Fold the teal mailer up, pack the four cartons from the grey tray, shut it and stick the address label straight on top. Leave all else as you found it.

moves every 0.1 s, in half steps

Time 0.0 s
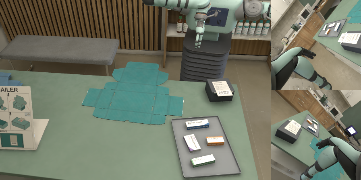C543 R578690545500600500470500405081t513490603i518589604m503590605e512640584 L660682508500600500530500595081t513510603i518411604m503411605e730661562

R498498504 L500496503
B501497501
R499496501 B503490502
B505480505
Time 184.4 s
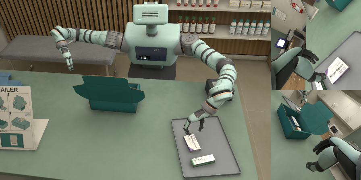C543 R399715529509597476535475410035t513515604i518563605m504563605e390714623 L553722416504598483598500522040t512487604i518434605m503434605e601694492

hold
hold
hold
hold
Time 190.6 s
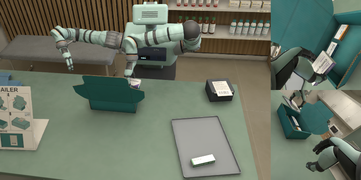C543 R398715529509597476535475410035t513515604i518563605m504563605e390714623 L483716495521598507528487595045t512490604i518433606m503432605e554651509

L458516514501476501500
L486506505500490503500
hold
hold
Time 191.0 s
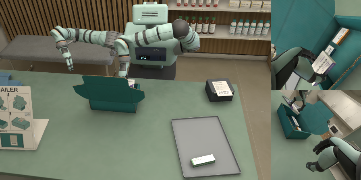C543 R399715529509597476535475410035t513515604i518563605m504563605e390714623 L477719497520598510518487598045t512490604i518433606m503432605e545651512

hold
L500532503500498500500
L500568503
L501586501500498500500
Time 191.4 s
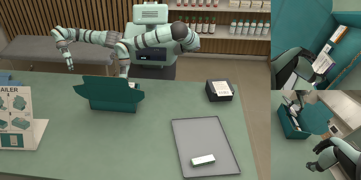C543 R398715529509597476535474410035t513515604i518563605m504563605e390714623 L477726497520597510517487598045t512490604i518433606m503432605e543654510

L503586500501498501500
L504568502
L503546503
L503522503
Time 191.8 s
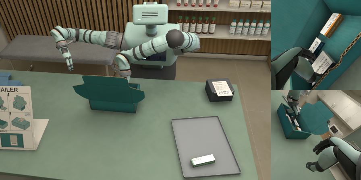C543 R398715529509597476535475410035t513515604i518563605m504563605e390714623 L477742497519597511516486598045t512490604i518433606m503432605e539661507

hold
hold
hold
L501498501500500500500
hold
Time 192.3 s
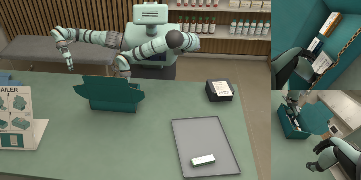C543 R398715529509597476535475410035t513515604i518563605m504563605e390714623 L477743497519598510516487598045t512490604i518433606m503433605e539661507

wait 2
Lt501485498i500509499m501505499
Lt501494500i500504500m500502500
Lt500501500i500499500m500499500
L503500500t500501500
Lt500501500i500498500m500498500
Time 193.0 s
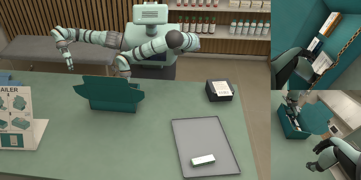C543 R398715529509597476535475410035t513515604i518563605m504563605e390714623 L477743497519598510516487598048t512492604i518432605m503432605e538662507

Lt500501500i500497500m500497500
Lt500503500i500495500m500495500
Lt500504500i500494500
Lt500503500i500493500
Lt500501500i500493500
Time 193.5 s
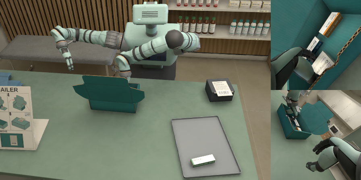C543 R398715529509597476535474410035t513515604i518563605m504563605e390714623 L477743497519598510516487598055t512496605i518430605m503427605e539662507

Li500493500
Li501493500
Li501493500
L504498502
hold
Lt501500500i500495499
L501496501t501496500i500499500m500501500
L501468501t501490500i500504500m500503500
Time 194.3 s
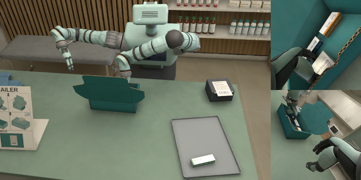C543 R398715529509597476535475410035t513515604i518563605m504563605e390714623 L477743497519598510516487598057t512495605i518425605m503427605e539661507

L503430500t501500500i500503500m501500500
L504404502t500503500m500499500
L507394502500498500500
L540410490497492511500
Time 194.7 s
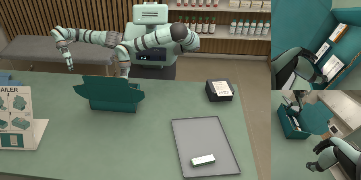C543 R398715529509597476535474410035t513515604i518563605m504563605e390714623 L477727497519598510516487598053t513493605i518427605m503427605e544652511

L583440478495486524500
L614470471494482532500
L629492466493478537500
L629502460494480535500e659524487
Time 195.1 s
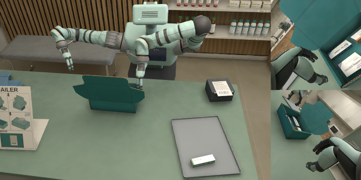C543 R399715529509597476535474410035t513515604i518563605m504563605e390714623 L499716490494600506505494600055t513494605i518427605m503427605e574647509

L624502454496482528500
L620502444498484521500
L616502437501488518500
L612502430502490514500
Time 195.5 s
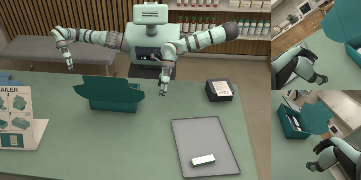C543 R398715529509597476535474410035t513515604i518563605m504563605e390714623 L524717478475597503495496600055t513494605i518427605m503427605e607658511

L605502422501490513500
L587502409498492513500
L568506394497492511500
L550508383495492510500
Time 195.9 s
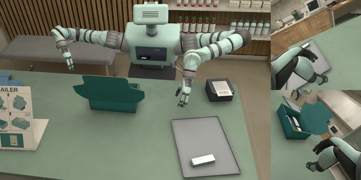C543 R399715529509597476535474410035t513515604i518563605m504563605e390714623 L543718457465594501489495599055t513494605i518427605m503427605e622669516

L539508380494494508500e486520473
L535508378494494508500e476518465
L533508377493494510500e468524456
L533510380493494510500
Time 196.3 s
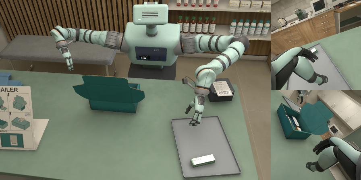C543 R399715529509597476535475410035t513515604i518563605m504563605e390714623 L551720430459591497485496599055t513495605i518427605m503427605e618674509

L533510380493494510500
L533508377493492510500
L529508378493492510500
L522522403
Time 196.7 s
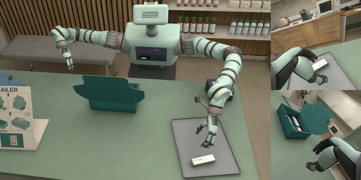C543 R399715529509597476535475410035t513515604i518563605m504563605e390714623 L559723403453588493481498598055t513495605i518427605m503427605e607683497

L515538437496496504500
L506528468496496504500
hold
hold
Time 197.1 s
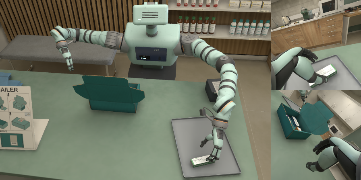C543 R399715529509597476535475410035t513515604i518563605m504563605e390714623 L561729393451587490480499598055t513495605i518427605m503427605e600691492

hold
hold
hold
L499498501
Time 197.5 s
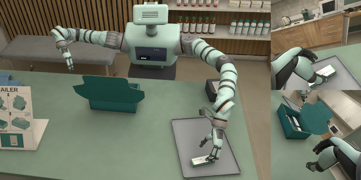C543 R399715529509597476535475410035t513515604i518563605m504563605e390714623 L561729393451587490479500598055t513495605i518427605m503427605e600691492

L497498503
L498498504
hold
hold
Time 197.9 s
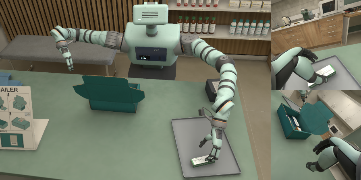C543 R399715529509597476535475410035t513515604i518563605m504563605e390714623 L560729393451587490479500598055t513495605i518427605m503427605e600691492

L501520504497500514500t500496500i500504500m500504500
L504544504493500528500t500497500i500502500m500501500
L506546503495498524500t500491500i500506500m500503500
L506540503497498514500t500498500i500502500m500503500
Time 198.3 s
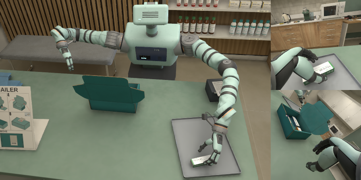C543 R399715529509597476535475410035t513515604i518563605m504563605e390714623 L560737393439578487479500598047t513489605i518431605m503429605e604697493

L503534503498500507500t500495500i500504500e499522499
L498526504t500501500i500499500
L498514504i500499500
Lt500502500
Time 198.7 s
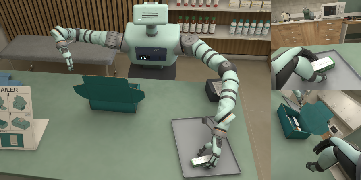C543 R399715529509597476535475410035t513515604i518563605m504563605e390714623 L560742394438577486479500598045t513489605i518432605m503431605e605700493

hold
hold
hold
L503496503
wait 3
Lt500495500i500505500m500505500
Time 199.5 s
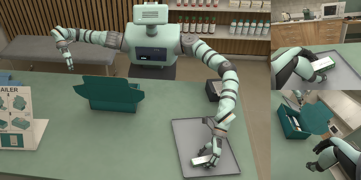C543 R399715529509597476535475410035t513515604i518563605m504563605e390714623 L560742394438577486479500598046t513490605i518431605m503432605e605700493

hold
Li500505500m500505500
Lt500496500i500505500m500505500
Lt500496500i500505500m500505500
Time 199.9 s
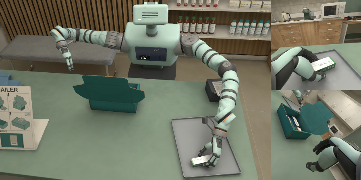C543 R399715529509597476535475410035t513515604i518563605m504563605e390714623 L560742394438577486479500598034t513484605i518438605m503438605e605700493

Lt500496500i500505500m500505500
Lt500495500i500505500m500505500
Lt500495500i500505500m500505500
Lt500499500i500501500m500501500
Lt500493498i500504499m500501499
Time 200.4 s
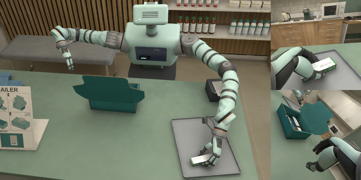C543 R399715529509597476535475410035t513515604i518563605m504563605e390714623 L560742394438577486479500598027t513482605i518442606m503442606e605700493

Lt501486496i499508497m500503498
Lt501482495i499510497m500505498
L501476504
L501438504i500511497m501506498
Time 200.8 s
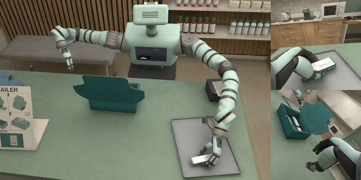C543 R399715529509597476535475410035t513515604i518563605m504563605e390714623 L560742394438577487479500598025t513480604i517443605m503442605e605699493

L498410515
L491404541501502501500
L484420572503506500500
L475452602504510499500e555442550
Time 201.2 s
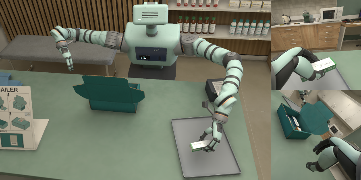C543 R399715529509597476535475410035t513515604i518563605m504563605e390714623 L558722402437577488480499598025t513480604i518443605m504442605e611688499

L470476620507512499500
L469484629508512500500
L468486630510512499500
L466486629510512499500
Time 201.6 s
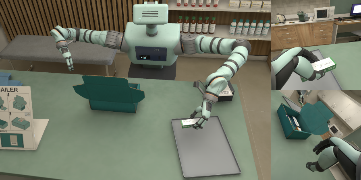C543 R399715529509597476535475410035t513515604i518563605m504563605e390714623 L551718429437578496488495599025t513480604i518443605m504442605e623679512

L467486626507512499500
L468484627507512499500
L461486626510512499500
L448488621511514498500
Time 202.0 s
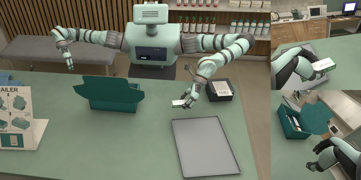C543 R399715529509597476535475410035t513515604i518563605m504563605e390714623 L545716453438578503494492599025t513480604i518443605m504442605e630676522

L430490608512516495500e485478492
L410494591513518493500e456466464
L396496579513518493500e434462446
L388498573512518492500e416458439
